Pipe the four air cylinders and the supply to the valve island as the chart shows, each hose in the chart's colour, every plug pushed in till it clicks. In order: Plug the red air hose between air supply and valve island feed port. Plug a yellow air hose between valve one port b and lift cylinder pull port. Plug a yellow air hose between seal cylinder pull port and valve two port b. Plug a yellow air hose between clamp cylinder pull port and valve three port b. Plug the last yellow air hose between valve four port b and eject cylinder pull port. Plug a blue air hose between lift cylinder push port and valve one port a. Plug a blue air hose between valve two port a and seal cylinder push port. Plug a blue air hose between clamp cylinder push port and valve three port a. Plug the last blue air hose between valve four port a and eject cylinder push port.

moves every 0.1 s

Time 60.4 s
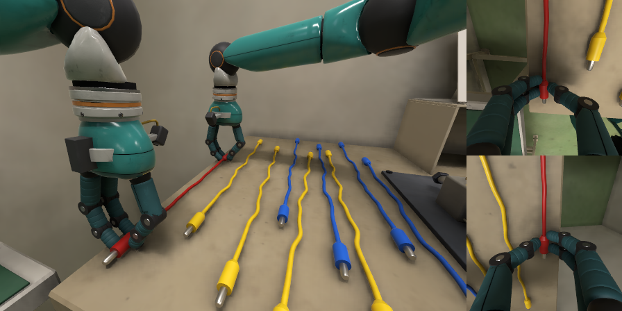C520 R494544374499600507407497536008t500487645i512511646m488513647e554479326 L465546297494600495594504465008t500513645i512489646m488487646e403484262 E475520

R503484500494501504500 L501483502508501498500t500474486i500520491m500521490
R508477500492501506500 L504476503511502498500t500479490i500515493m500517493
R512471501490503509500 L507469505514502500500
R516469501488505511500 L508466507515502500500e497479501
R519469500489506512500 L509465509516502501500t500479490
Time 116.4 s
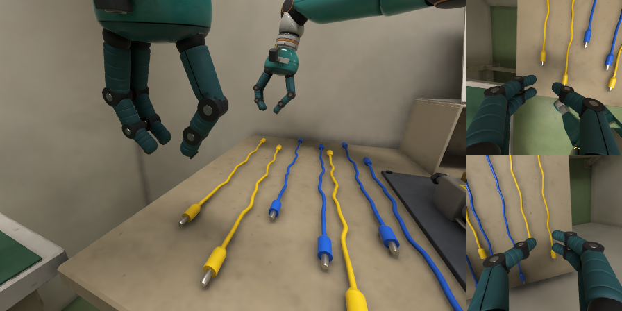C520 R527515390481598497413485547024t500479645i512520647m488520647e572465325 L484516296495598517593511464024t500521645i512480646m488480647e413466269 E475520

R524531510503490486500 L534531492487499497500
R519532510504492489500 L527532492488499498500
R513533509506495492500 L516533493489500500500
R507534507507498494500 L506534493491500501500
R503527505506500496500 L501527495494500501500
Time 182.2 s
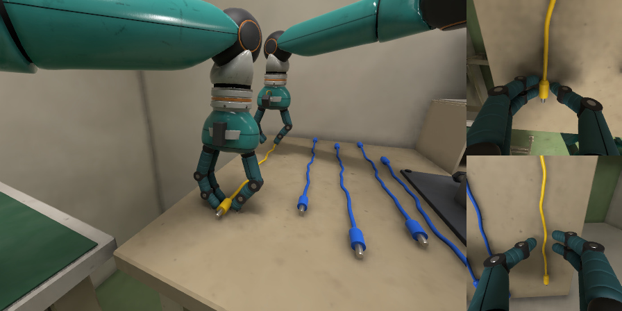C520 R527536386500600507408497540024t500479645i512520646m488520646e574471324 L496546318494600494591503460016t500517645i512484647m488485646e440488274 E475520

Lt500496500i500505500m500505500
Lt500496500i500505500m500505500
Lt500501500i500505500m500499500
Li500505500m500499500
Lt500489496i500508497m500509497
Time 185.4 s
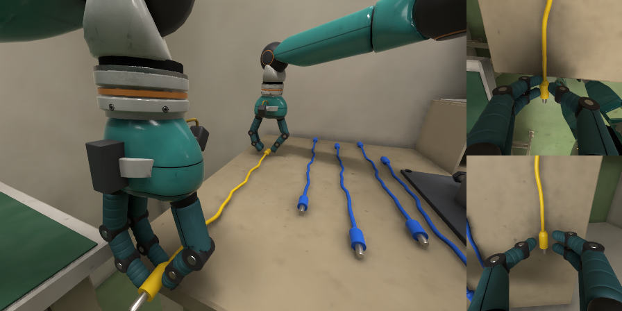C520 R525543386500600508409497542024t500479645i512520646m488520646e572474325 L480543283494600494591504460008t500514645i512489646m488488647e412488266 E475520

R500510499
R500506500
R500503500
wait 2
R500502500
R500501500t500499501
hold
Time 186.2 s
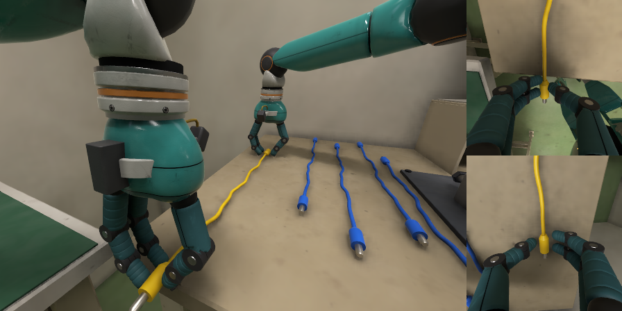C520 R525545386500600507410497542024t500479645i512520646m488520646e572476325 L480543283494600494591504460008t500514645i512489646m488488647e412488266 E475520

hold
R500501500t500505500i500496500m500495500
hold
Rt500505500i500496500
Rt500505500i500496500m500495500
Rt500505500i500496500m500495500
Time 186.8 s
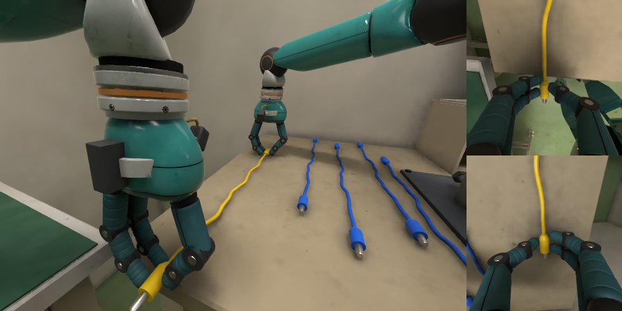C520 R525545386500600507410497542014t500484646i512516646m488515647e572476325 L480543283494600494591504460008t500514645i512489646m488488647e412488266 E475520

Rt500503500i500496500m500498500
Rt500499500i500496501m500501500
Rt500502499i500499500m500498499
Rt500513495i500492497m500489496
Rt500524488i500484492m500480492
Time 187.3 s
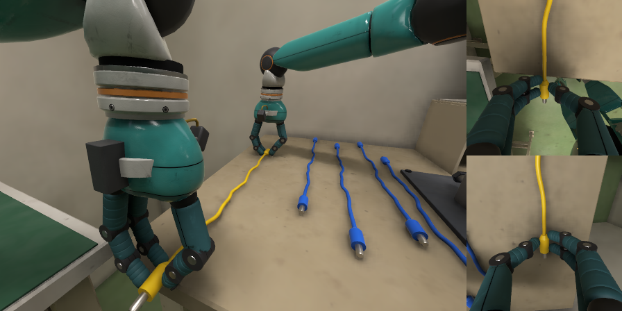C520 R525545386500600507410497542011t500486646i512513647m488514647e572476325 L480543283494600494591504460008t500514645i512489646m488488647e412488266 E475520

Rt500530482i500478488m500476488
Ri500478489
Rt500526485i500480490m500478490
Rt500520490i500485493m500482493
Rm500483493
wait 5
R501501500
hold
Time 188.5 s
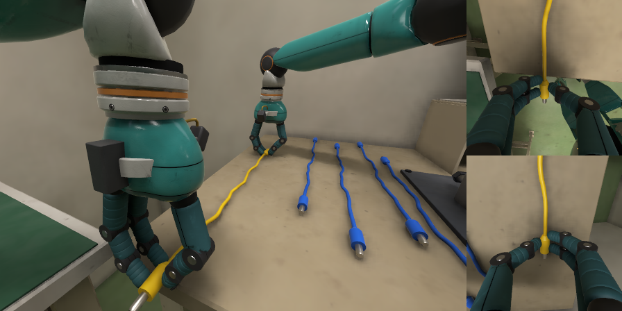C520 R525545386500600508409497542008t500488645i512513646m488514647e572476325 L480543283494600494591504460008t500514645i512489646m488488647e412488266 E475520

hold
R500497500499500501500 L500499500502501499500
R501492500497500502500 L500496500504501498500
R502482501494500503500 L501488501506500498500
R504473501493501505500 L501478502509500498500
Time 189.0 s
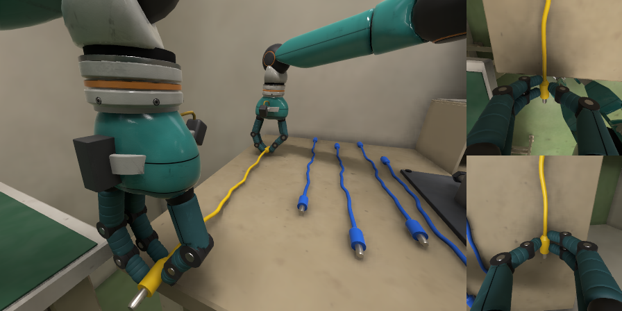C520 R525543385498600504410496542008t500488645i512513646m488514647e572475325 L480542283495600498591504459008t500514645i512489646m488488647e410487265 E475520

R507463501492502507500e501484500 L501466504511501499500
R511456502491502509500e502481500 L502457505512501499500
R512451502491502510500 L503450507513501500500
R514450502492503510500 L503448507513502500500e501458505
R514448502493505510500 L503447509513502501500e501447502
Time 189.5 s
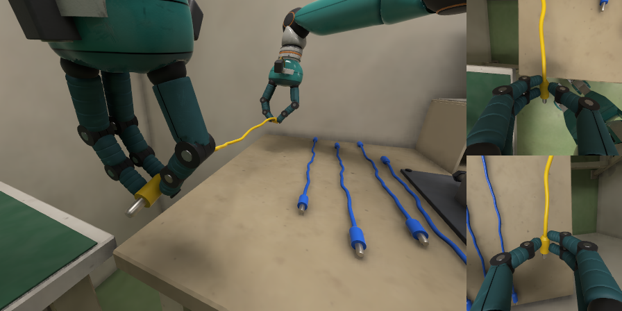C520 R530520386482598490412489547008t500488645i512513646m488514647e573465325 L481520287497598520591511459008t500514645i512489646m488488647e409472267 E475520

R515452501494506511500 L503450509512501501500e504454500
R516453500495508512500 L504452511512501502500
R518456499496509512500 L505455513513500502500e508460498
R518456498497510513500 L505455514513500503500e508455495
R518455498497510513500 L504455514513500503500e508461494
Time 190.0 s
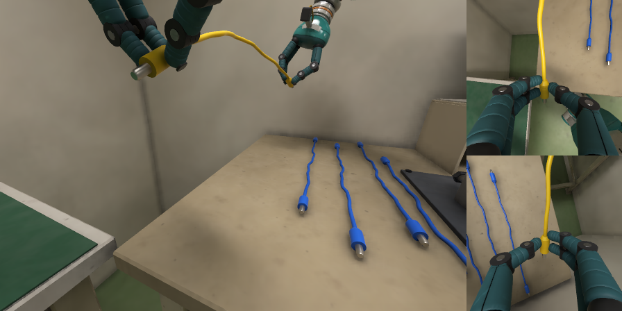C520 R539492385456589486426473561008t500488645i512513646m488514647e578457322 L484492294494589545589525462008t500514645i512489646m488488647e412448266 E475520

R518455498497510513500 L504456514513501503500e508469494
R517456498497511513500 L504456515513501503500
R516458498497510512500 L504458514513500502500
R515464498497509510500 L504464512511500502500
R511473498498507508500 L503473509508500502500
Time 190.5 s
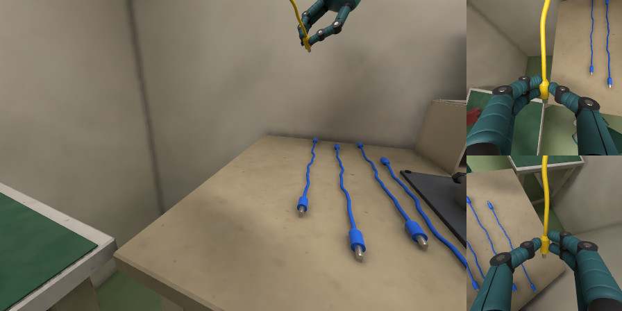C520 R547469384435576491446462575008t500488645i512513646m488514647e584451319 L486469302491576564587537469008t500514645i512489646m488488647e417435263 E475520

R507483499499504505500 L502482506506500501500
R503492500 L501491503
R500497500499500501500
hold
R500500500500500500500
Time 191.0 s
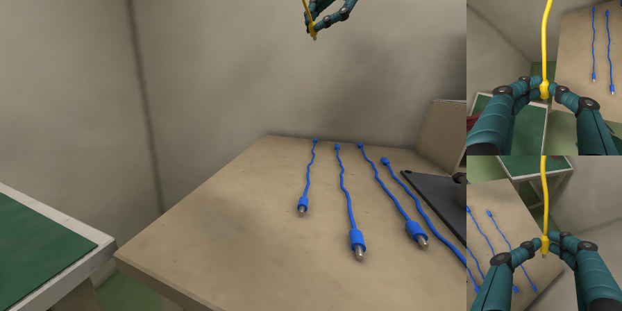C520 R549465384431572493450461578008t500488645i512513646m488514647e584449319 L486464304490573568587539471008t500514645i512489646m488488647e418432263 E475520

hold
hold
hold
B498498497
B495495493
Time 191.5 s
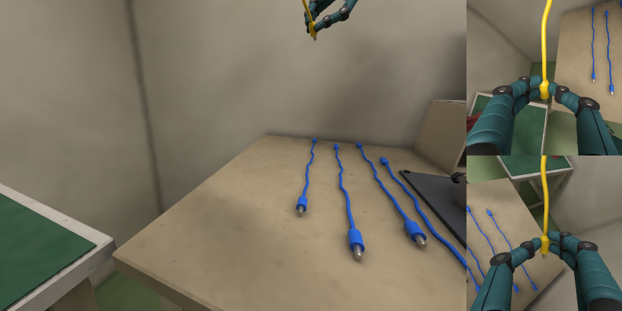C520 R549465384432573493450461578008t500488645i512513646m488514647e584449319 L486465304490573568587539471008t500514645i512489646m488488647e418432262 E475520

B492492488
R502500499 B489489483
B486485478
B482482474
B479479470
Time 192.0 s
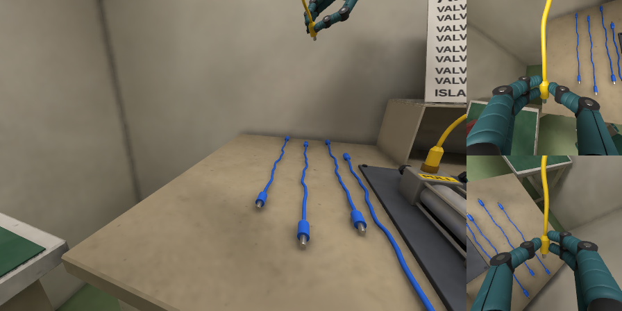C520 R549465384432573493450461578008t500488645i512513646m488514647e582449320 L486465304490573568587539471008t500514645i512489646m488488647e416432262 E475520

B476477465
B474475461
B471472457
B469470454
B467468452
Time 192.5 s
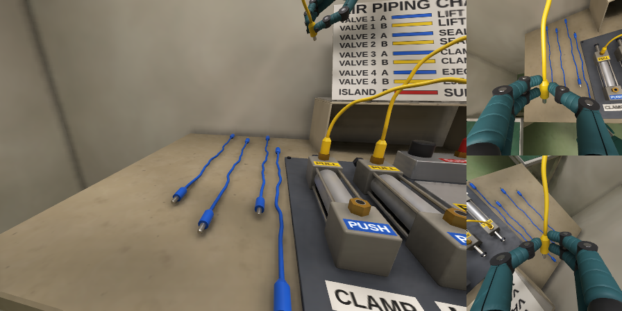C520 R549465384431572493450461578008t500488645i512513646m488514647e580449320 L486465304490573568587539471008t500514645i512489646m488488647e414433261 E475520

B465467449
B463466446
B462464445
B461463444
B461463443
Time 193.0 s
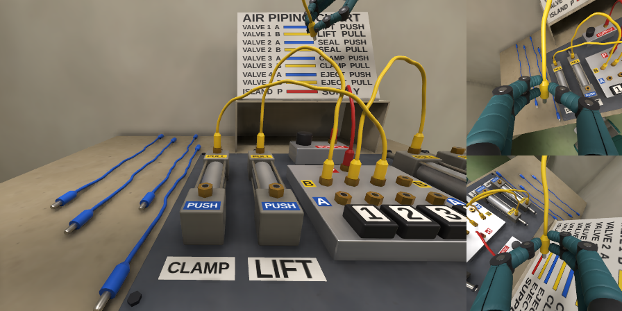C520 R549465384431572493450461578008t500488645i512513646m488514647e579449321 L486465304490573568587539471008t500514645i512489646m488488647e414432261 E475520

B460463442
B460463442
B461463442
B461463443
B462464445
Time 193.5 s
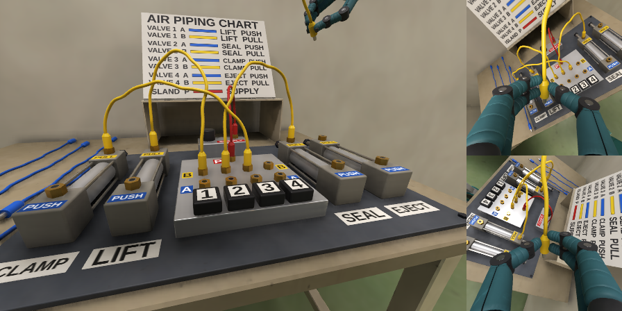C520 R549465384431572493451461578008t500488645i512513646m488514647e584449318 L486465304490573568587539471008t500514645i512489646m488488647e418433262 E475520

B463465446
B465467448
B466468451
B469470454
B471472457
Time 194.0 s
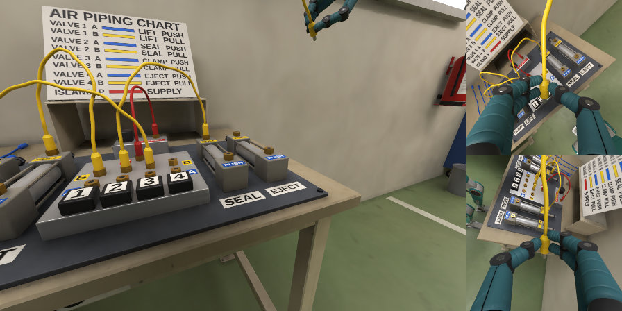C520 R549465384431572493451461577008t500488645i512513646m488514647e584449318 L486465304490573568587540471008t500514645i512489646m488488647e418433263 E475520

B473474461
B476476465
B479479469
B482482473
B486485478
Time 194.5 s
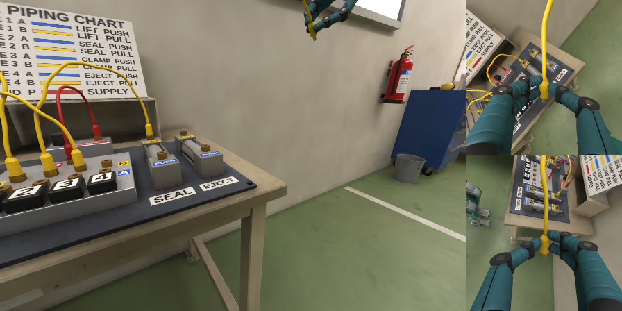C520 R549465384431572493451461577008t500488645i512513646m488514647e582449319 L486465304490573568587540471008t500514645i512489646m488488647e416433262 E475520

B489489482
B492492487
B495495492
hold
hold
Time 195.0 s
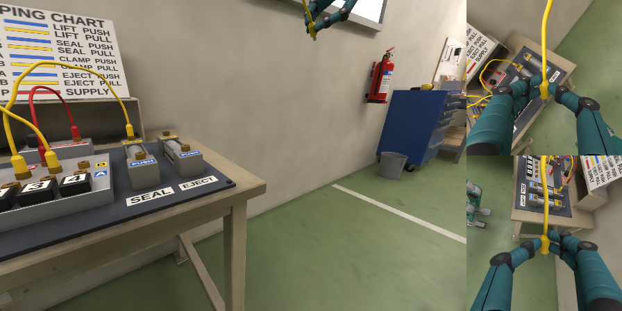C520 R549465384431572493451461577008t500488645i512513646m488514647e584449319 L486465304490573568587540471008t500514645i512489646m488488647e417433263 E475520

hold
hold
hold
hold
hold
R499500500 L499500500
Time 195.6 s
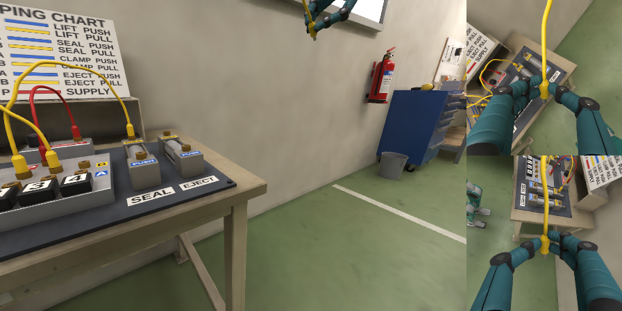C520 R549465384431572493450461578008t500488645i512513646m488514647e584449318 L486465304490573568587539471008t500514645i512489646m488488647e418433263 E475520

R493500499500502501500 L494500501501499500500
R484500498499504503500 L486500503503498500500
R471501496499507505500 L474501506505496499500
R459501495499511507500 L464501508507494499500
R451501494498513509500t500522489i500484493m500481492 L457501510509493499500
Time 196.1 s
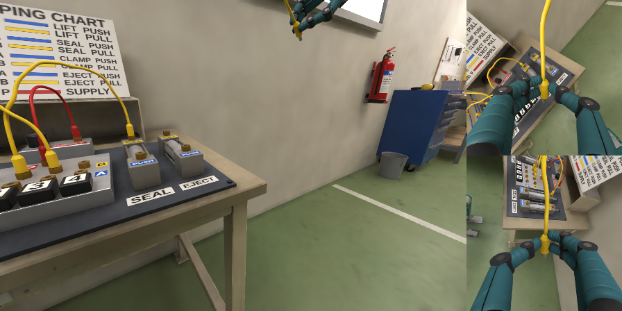C520 R537465383427568499461459583008t500488645i512513646m488514647e593454315 L476465306487568572589540478008t500514645i512489646m488488647e409435259 E475520

R446500493498513511500t500524487i500481492m500479491e518508490 L454501510510492499500
R445500493498514511500t500527485i500479490m500477489 L453501511510492499500
R445501492498514510500t500528483i500478489m500476488 L452501511510492499500
R444502493498514510500 L452502511509492499500e469513475
R444501494498514510500 L453501511509492499500e471510473
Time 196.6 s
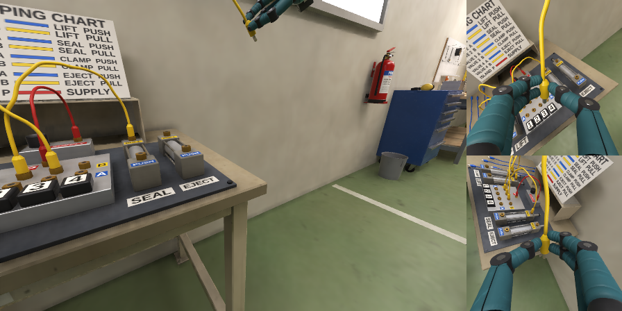C520 R508466380418555517491458590008t500488644i512513646m488514647e598458313 L450466312477554581592540499008t500514645i512489646m488488647e391442247 E475520

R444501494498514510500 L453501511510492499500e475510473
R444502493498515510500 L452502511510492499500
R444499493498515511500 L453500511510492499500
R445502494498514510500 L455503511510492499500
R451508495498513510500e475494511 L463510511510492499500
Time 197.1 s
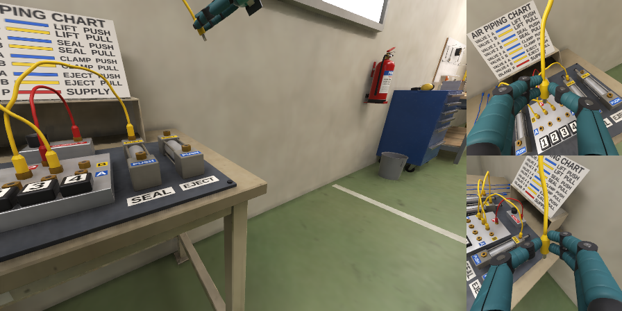C520 R478466378417541538522463590007t500489644i512513646m488514647e589458318 L425466319466540585591536519008t500514645i512489646m488488647e379449233 E475520

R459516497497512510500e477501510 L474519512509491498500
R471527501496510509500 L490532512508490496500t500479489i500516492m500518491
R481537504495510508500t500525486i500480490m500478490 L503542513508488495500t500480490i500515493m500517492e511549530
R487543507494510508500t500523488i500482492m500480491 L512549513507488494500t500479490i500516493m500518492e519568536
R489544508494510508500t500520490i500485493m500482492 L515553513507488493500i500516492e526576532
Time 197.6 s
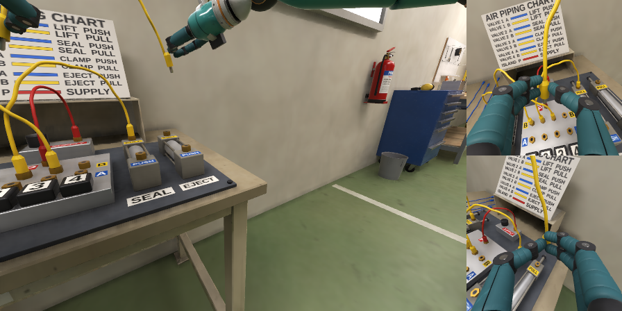C520 R463481379420532551545475586000t500500639i512504643m488504643e579468323 L420484325452531582588525541008t500514645i512489646m488488646e382471242 E475520

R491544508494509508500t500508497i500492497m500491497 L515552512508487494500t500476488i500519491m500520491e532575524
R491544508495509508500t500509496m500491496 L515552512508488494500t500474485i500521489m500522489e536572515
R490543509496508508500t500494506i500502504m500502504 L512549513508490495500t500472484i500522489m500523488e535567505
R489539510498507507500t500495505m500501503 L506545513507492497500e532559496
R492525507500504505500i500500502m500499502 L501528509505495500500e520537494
